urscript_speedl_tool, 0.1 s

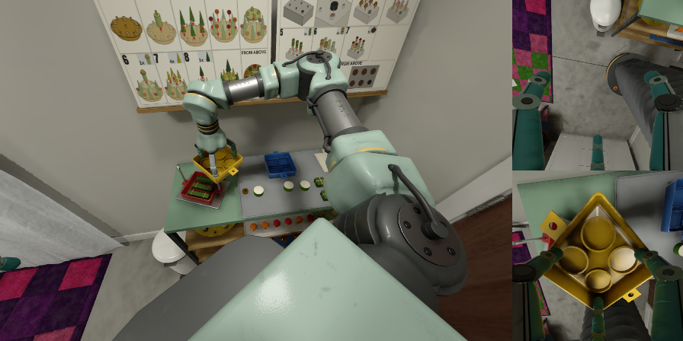R -139 434 434, -3 99 11, 90 7 -43, 114, tips 0 -65 147, 57 36 148, -54 33 150. L -440 297 6, 0 100 0, 64 0 77, 142, tips 0 82 147, 71 -41 147, -71 -41 147. Base. Head -39 48. Camera 633, 0 75 67, 100 0 0

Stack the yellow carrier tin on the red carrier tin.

speedl(in_tool([-0.050, -0.115, 0.005, -0.08, -0.13, -0.67]), a=5) # right
rq_move(0) # right
set_thumb([0.000, 0.000, 0.000]) # right
set_index([0.009, -0.010, 0.003]) # right
set_middle([0.000, 0.000, 0.000]) # right
speedl(in_tool([0.000, 0.000, 0.000, 0.00, 0.00, 0.00]), a=5) # left
rq_move(0) # left
set_thumb([0.000, 0.000, 0.000]) # left
set_index([0.000, 0.000, 0.000]) # left
set_middle([0.000, 0.000, 0.000]) # left
set_base([0.000, 0.000, 0.00])
set_head([0.00, 0.00])
